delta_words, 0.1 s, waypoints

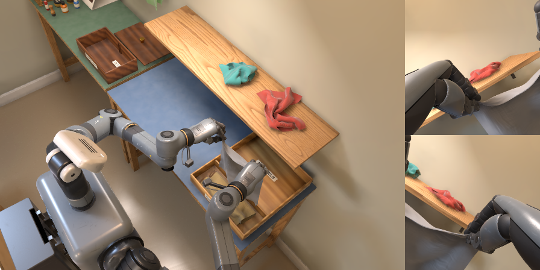R 232 1036 578, 41 77 50, 56 -64 52, 0, tips 15 40 123, 24 49 124, 6 49 126, -13 47 121. L 121 1037 710, 59 76 26, -62 63 -47, 0, tips 13 -37 124, 24 -50 125, 6 -51 125, -13 -47 121. Base. Camera 2259, 4 82 57, 100 -5 0

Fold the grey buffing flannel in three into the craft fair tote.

R right 1 up 2 tipaway 1 cw 2 tipleft 1t506530484i498480490m500489493r500500500 L right 0 tipright 1t507472488i498517493m500508496r500499500 B500500500
